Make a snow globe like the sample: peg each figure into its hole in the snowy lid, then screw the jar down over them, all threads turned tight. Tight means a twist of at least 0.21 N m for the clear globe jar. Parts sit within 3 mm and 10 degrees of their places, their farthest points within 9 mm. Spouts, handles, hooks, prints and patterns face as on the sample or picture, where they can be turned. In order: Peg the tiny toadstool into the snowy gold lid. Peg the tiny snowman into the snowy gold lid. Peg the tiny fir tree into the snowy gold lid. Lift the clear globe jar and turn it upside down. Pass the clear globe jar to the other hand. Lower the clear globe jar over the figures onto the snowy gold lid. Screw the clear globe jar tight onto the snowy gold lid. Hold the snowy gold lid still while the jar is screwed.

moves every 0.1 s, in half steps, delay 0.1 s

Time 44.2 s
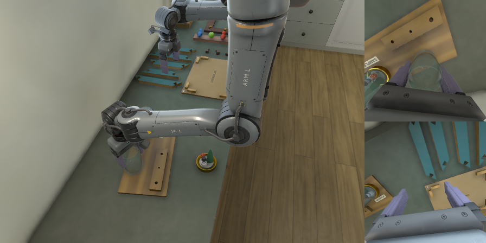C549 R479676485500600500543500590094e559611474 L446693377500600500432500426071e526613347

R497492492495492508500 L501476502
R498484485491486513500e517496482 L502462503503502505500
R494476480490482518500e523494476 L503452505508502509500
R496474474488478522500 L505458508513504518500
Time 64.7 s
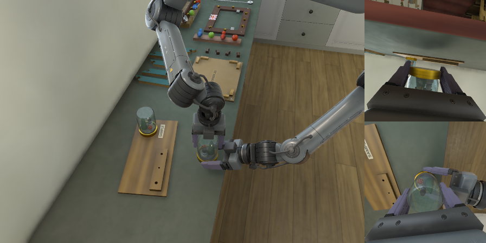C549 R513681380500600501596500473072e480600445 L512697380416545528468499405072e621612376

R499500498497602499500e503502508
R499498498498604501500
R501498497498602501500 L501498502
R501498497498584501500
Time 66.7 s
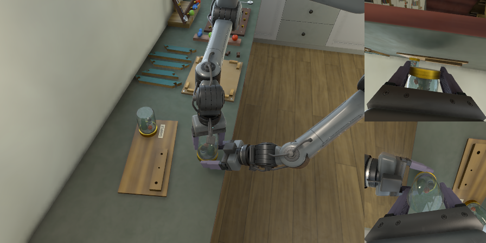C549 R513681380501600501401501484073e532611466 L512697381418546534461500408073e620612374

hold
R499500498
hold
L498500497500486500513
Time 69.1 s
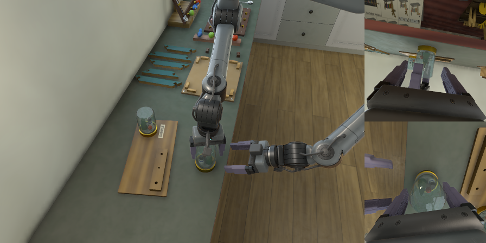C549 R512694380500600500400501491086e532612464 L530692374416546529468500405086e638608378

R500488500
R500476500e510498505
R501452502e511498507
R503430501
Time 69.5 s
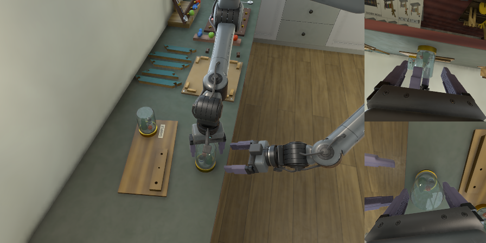C549 R513688380501600500400501491086e534611465 L530692374416546529468500405086e638608378

R500430500
R498442501
R500464500
R500484500
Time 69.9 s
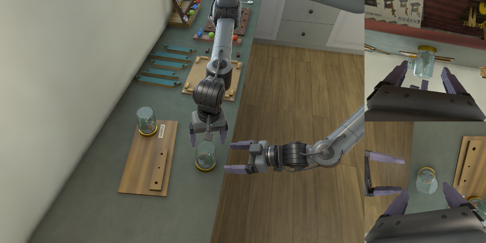C549 R513676380500600500400500491086e532611467 L530691374416546529468500405086e638608378

hold
hold
hold
hold
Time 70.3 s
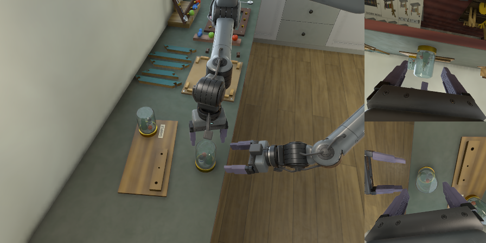C549 R512675380501600500400501491086e532611467 L530692374416546529468500405086e638608378

hold
hold
hold
hold
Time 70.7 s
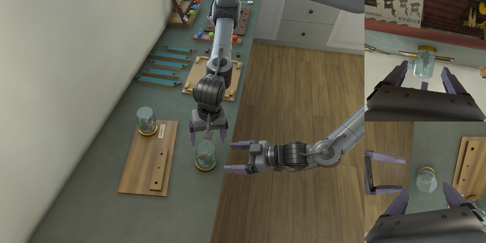C549 R512675380501600500400501491086e532611467 L530692374416546529468500405086e638608378

hold
hold
hold
hold
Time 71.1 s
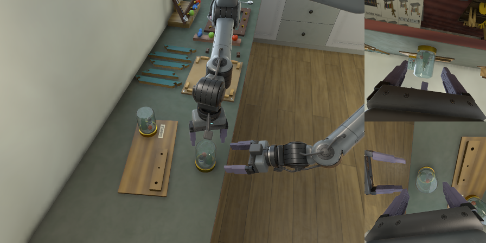C549 R512675380501600500400501491086e532611467 L530692374416546529468500405086e638608378

done
